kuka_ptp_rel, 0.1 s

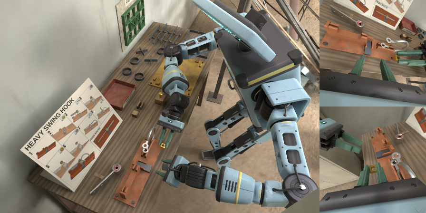R joints 106 -2 -92 89 -142 46 53, 509 237 101, 44 68 -58, 83 -56 -4, 21. L joints 111 81 -94 109 -69 36 -17, 533 347 102, 50 -55 -67, -57 -79 23, 44. Torso joints 383. Base. Camera 604 755 1001, -9 -63 -77, -99 14 1

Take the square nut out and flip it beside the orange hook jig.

R: PTP_REL {A1 -0.87, A2 -1.49, A3 -1.16, A4 -3.31, A5 1.55, A6 -3.01, A7 -2.95}
R: GRIP(0.3)
L: PTP_REL {A1 -0.55, A2 0.25, A3 -0.03, A4 0.14, A5 -1.48, A6 -1.99, A7 -1.73}
